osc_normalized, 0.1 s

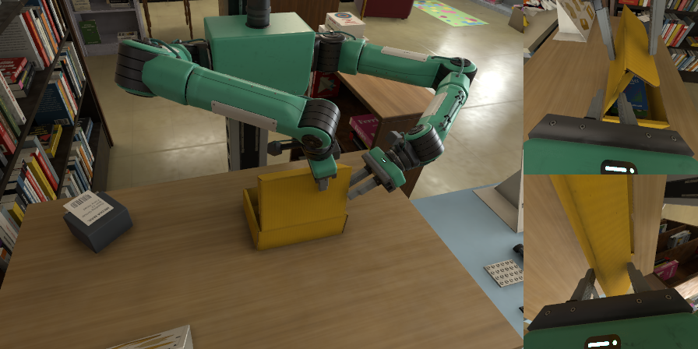R 580 24 209, -29 26 -92, -96 0 30, 58. L 605 102 165, 4 -85 -53, -100 0 -9, 26. Base. Camera 1120 -268 750, -71 20 -67, 25 97 3

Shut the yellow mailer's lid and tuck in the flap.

[-0.040, -0.009, -0.014, -0.023, -0.075, 0.004, -0.03, 0.030, 0.074, -0.041, -0.007, 0.021, -0.039, 0.51, 0.000, 0.000, 0.000]
